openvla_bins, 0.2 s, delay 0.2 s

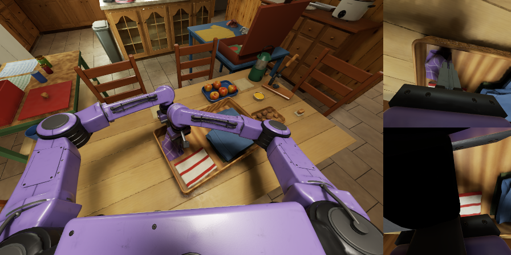R -64 69 644, -9 55 83, 85 -39 35, 6. L -117 -3 695, -3 63 77, 86 -38 34, 3. Base. Camera 685, 0 -57 -82

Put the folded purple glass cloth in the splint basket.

138 129 138 126 127 129 9 138 128 138 128 126 130 1 128 128 128
